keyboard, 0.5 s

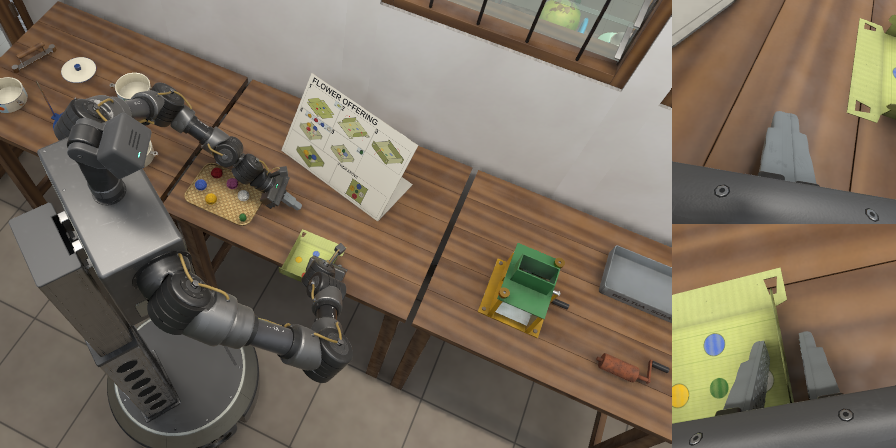R 83 1750 834, 23 81 54, 92 1 -40, 28. L -34 1746 1044, 73 64 -22, -28 0 -96, 0. Base. Camera 1768, 5 87 49, 100 -5 0

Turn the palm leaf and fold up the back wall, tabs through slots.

R> x7
